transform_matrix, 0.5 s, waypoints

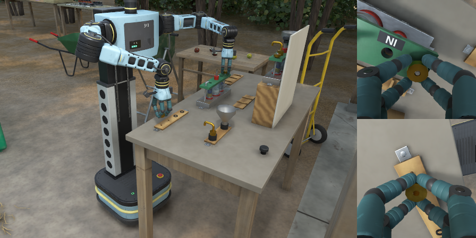R 411 -141 903, 0 0 -100, -97 24 0, 0, tips 19 -7 130, 19 7 130, -19 7 130, -19 -7 130. L 383 420 981, 0 0 -100, -55 83 0, 12, tips 19 14 131, 19 -14 131, -19 -14 131, -19 15 131. Base. Camera 1237 -983 1481, -58 67 -46, 75 66 3
right matrix: -0.240 -0.971 0.001 0.411 -0.971 0.240 -0.003 -0.141 0.002 -0.001 -1.000 0.903; gripper: 0.000; thumb: 0.019 -0.007 0.130; index: 0.019 0.007 0.130; middle: -0.019 0.007 0.130; ring: -0.019 -0.007 0.130
left matrix: -0.832 -0.554 0.003 0.383 -0.554 0.832 -0.002 0.420 -0.001 -0.004 -1.000 0.981; gripper: 0.012; thumb: 0.019 0.014 0.131; index: 0.019 -0.014 0.131; middle: -0.019 -0.014 0.131; ring: -0.019 0.015 0.131
base: 0.000 0.000 0.000

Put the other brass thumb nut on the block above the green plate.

right matrix: 0.487 -0.874 0.005 0.380 -0.874 -0.487 -0.001 -0.101 0.004 -0.004 -1.000 0.971; thumb: 0.018 -0.001 0.128; index: 0.019 -0.003 0.125; middle: -0.019 -0.004 0.125; ring: -0.019 0.004 0.125
left matrix: -0.877 -0.481 0.001 0.399 -0.481 0.877 0.000 0.383 -0.001 0.000 -1.000 1.039; gripper: 0.018; thumb: 0.018 0.018 0.131; index: 0.019 -0.018 0.131; middle: -0.019 -0.018 0.131; ring: -0.019 0.018 0.131
